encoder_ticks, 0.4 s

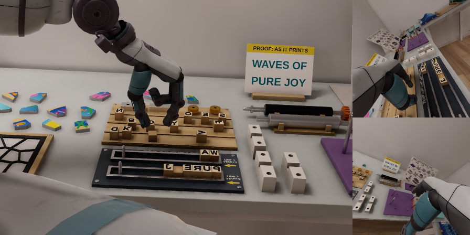R joints 128 63 -62 101 -105 89 -146, 774 -385 313, 0 0 -100, 100 0 0, 119, tips 21 -14 152, 30 130 154, 6 130 155. L joints 139 42 -106 99 96 -45 4, 802 62 78, -1 0 -100, -61 79 1, 12, tips 21 -36 153, 23 -81 154, 9 -55 93. Torso joints 281. Camera 26 -273 502, 84 32 -45, 37 -93 5
3507,2768,1345,3196,850,3064,387,119,21,-14,152,30,130,154,6,130,155,3628,2524,841,3175,3140,1541,2097,12,21,-36,153,23,-81,154,9,-55,93,281

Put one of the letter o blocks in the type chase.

3509,2767,1344,3196,850,3064,386,119,21,-14,152,30,130,154,6,130,155,3598,2517,887,3217,2810,1393,2650,12,22,-36,153,23,-80,155,9,-55,93,281
